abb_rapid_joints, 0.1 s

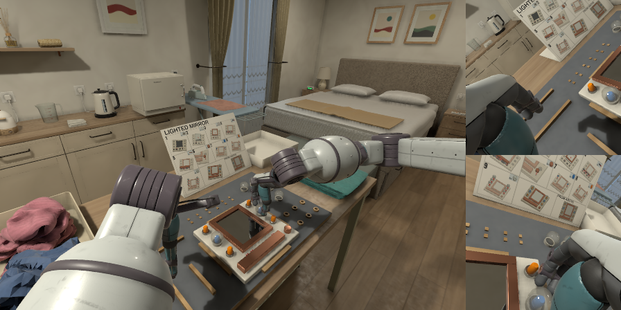R joints 88 38 -79 117 33 -104 100, 674 -99 73, 1 0 -100, 87 -50 1, 36, tips 21 28 153, 34 85 155, 9 85 154. L joints 61 61 -32 123 58 -77 27, 648 278 171, 0 0 -100, -94 34 0, 119, tips 21 12 152, 30 -128 154, 6 -128 154. Torso joints 476. Base. Camera 259 440 599, 65 -62 -44, -68 -73 2
T_ROB_R: MoveAbsJ [88.2,38.2,-78.5,117.4,33.5,-103.5,100.1], vmax, fine, tool0;
T_ROB_R: g_MoveTo 36.3;
T_ROB_R: Set_thumb [21.3,28.0,152.8];
T_ROB_R: Set_index [34.0,84.8,154.5];
T_ROB_R: Set_middle [8.8,84.7,154.1];
T_ROB_L: MoveAbsJ [60.9,61.0,-31.8,123.2,58.4,-76.7,26.7], vmax, fine, tool0;
T_ROB_L: g_MoveTo 119.0;
T_ROB_L: Set_thumb [21.4,12.0,152.3];
T_ROB_L: Set_index [29.7,-127.7,154.2];
T_ROB_L: Set_middle [5.9,-128.4,154.5];
Set_torso [476.4];
Set_base [0.0,0.0,0.0];

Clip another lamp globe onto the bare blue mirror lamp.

T_ROB_R: MoveAbsJ [91.0,39.6,-77.5,117.9,36.3,-101.8,95.9], vmax, fine, tool0;
T_ROB_R: g_MoveTo 52.8;
T_ROB_R: Set_thumb [21.3,22.0,152.8];
T_ROB_R: Set_index [34.0,94.6,154.5];
T_ROB_R: Set_middle [8.8,94.6,154.1];
T_ROB_L: MoveAbsJ [60.9,60.9,-31.8,123.2,58.4,-76.7,26.7], vmax, fine, tool0;
T_ROB_L: g_MoveTo 118.8;
T_ROB_L: Set_thumb [22.0,11.6,152.3];
T_ROB_L: Set_index [29.7,-127.7,154.0];
